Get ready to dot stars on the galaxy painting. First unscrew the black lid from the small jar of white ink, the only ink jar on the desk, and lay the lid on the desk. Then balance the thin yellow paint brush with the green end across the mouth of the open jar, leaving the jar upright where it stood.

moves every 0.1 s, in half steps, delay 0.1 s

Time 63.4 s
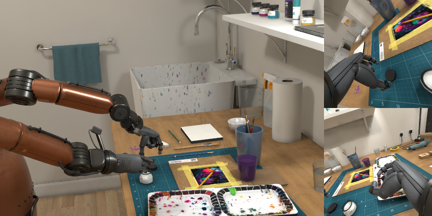C516 R481631561534543583592500462010t514523591i515555592m505536562r492534555e391570493 L482647620500600500420500439040t513497605i513424605m506463562r492466555e391575589

R575514552467506515500 L454448562e477436513
R572512549467506515500 L445466574
R569514546469504514500 L442474577
R567516546469504514500 L442476577
R565522547467504515500 L443478574
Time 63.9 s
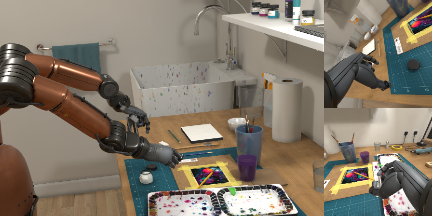C516 R499636573530566569591501459010t514523591i515555592m505536562r492534555e411558525 L472634634500600500420500439040t513497605i513424605m506463562r492466555e385557595

R563530547467504515500 L451480565
R564540545467504515500 L463484549
R563550541467504515500 L476490531
R561556542469504514500 L490496514
R551556536476504510500
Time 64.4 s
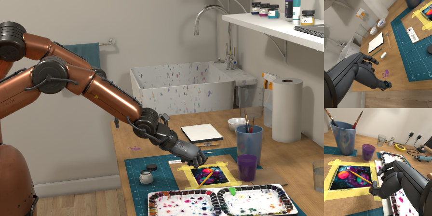C516 R519646584520588543590501456010t514523591i515555592m505536562r492534555e421566569 L460629652500600500420500439040t513497605i513424605m506463562r492466555e381544606

R536548529487502504500
R521534514494502502500
R509516503
R502506499
hold
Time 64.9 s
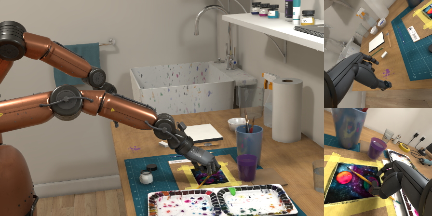C516 R528656591516594532589500455010t514523591i515555592m505536562r492534555e424588580 L460629652500600500421500439040t513497605i513424605m506463562r492466555e381544606

hold
hold
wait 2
R499498498
hold
hold
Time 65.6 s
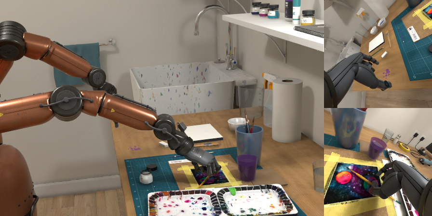C516 R528656591516594532589500454010t514523591i515555592m505536562r492534555e424588580 L460629652500600500421500439040t513497605i513424605m506463562r492466555e381544606

hold
R492512496500498500500
R486524494
R487526493500498500500
R492524496
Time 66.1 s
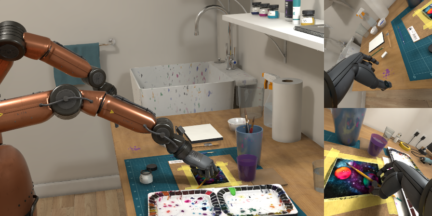C516 R526659590516594532589500455010t514523591i515555592m505536562r492534555e424587580 L460629652500600500421500439040t513497605i513424605m506463562r492466555e381544606

R497522497
R500518500
R501508502
hold
hold
